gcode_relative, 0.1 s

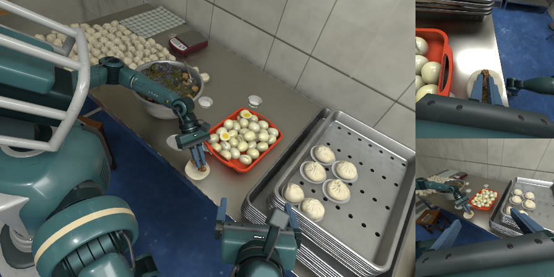R 330 -348 1183, 65 61 -45, 74 -66 17, 110. L 450 -40 858, -2 -68 -74, -100 4 0, 11. Base. Camera 74 -453 1651, 44 47 -76, 82 -57 12

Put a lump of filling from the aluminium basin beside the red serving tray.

T2 G91 G1 X-0.1 Y-1.2 Z-1.2 A0.0 B0.0 C0.0 S10.1
